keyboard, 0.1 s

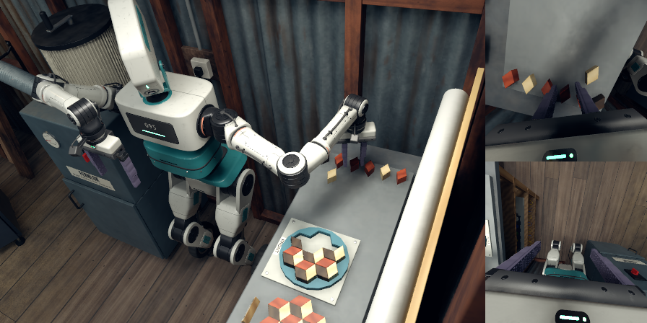R -534 898 864, 0 100 0, -88 0 47, 128. L 209 1131 1027, 0 100 0, -100 0 5, 46. Base. Camera 2073, -12 71 69, 99 16 0

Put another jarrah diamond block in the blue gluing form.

L> d3 f2 w9
